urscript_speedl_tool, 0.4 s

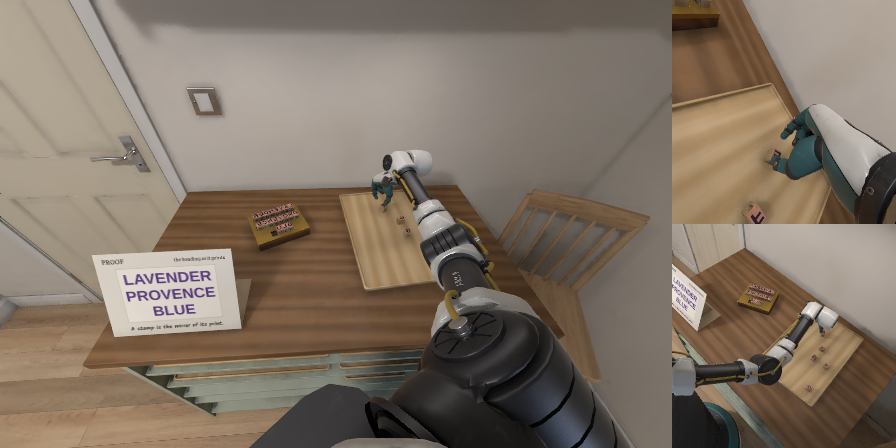R 172 556 711, 6 100 5, -60 0 80, 18, tips 15 24 124, 15 70 125, 6 43 74, -10 41 66, -22 39 59. Base. Head -40 42. Camera 1470, 1 69 72, 100 -1 0

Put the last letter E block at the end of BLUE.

speedl(in_tool([-0.023, -0.006, 0.008, 0.00, -0.02, -0.02]), a=5)
rq_move(208)
set_thumb([0.000, 0.000, 0.000])
set_index([0.000, 0.000, 0.000])
set_middle([0.000, 0.000, 0.000])
set_ring([0.000, 0.000, 0.000])
set_little([0.000, 0.000, 0.000])
set_base([0.000, 0.000, 0.000])
set_head([0.00, 0.00])
